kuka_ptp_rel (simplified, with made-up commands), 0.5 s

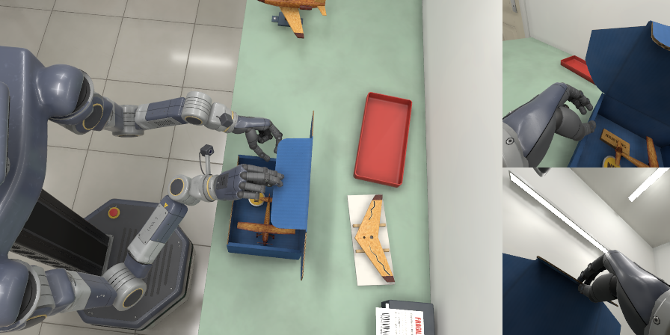R joints -32 29 -23 85 -101 -52 86, 554 99 269, 99 0 -11, 11 0 99, 0, tips 16 39 125, 24 52 126, 7 53 125, -10 43 56, -22 42 50. L joints 67 23 -60 116 22 -66 66, 537 233 111, 51 -57 -64, -75 -67 0, 20, tips 16 -30 124, 24 -64 125, 6 -64 125, -10 -40 66, -21 -39 59. Torso joints 503. Base. Camera 532 -238 1224, -4 36 -93, 99 10 0

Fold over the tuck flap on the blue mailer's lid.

R: PTP_REL {A1 0.21, A2 0.34, A3 -0.30, A4 -1.60, A5 -2.93, A6 -0.90, A7 3.17}
R: SET_thumb({thumb_x -3.1, thumb_y -25.5, thumb_z 10.0})
R: SET_index({index_x 3.9, index_y 15.1, index_z 5.9})
R: SET_middle({middle_x 1.6, middle_y 11.6, middle_z 6.2})
L: PTP_REL {A1 0.09, A2 -0.08, A3 -0.02, A4 0.16, A5 0.00, A6 -0.07, A7 -0.05}
L: GRIP(21.4)
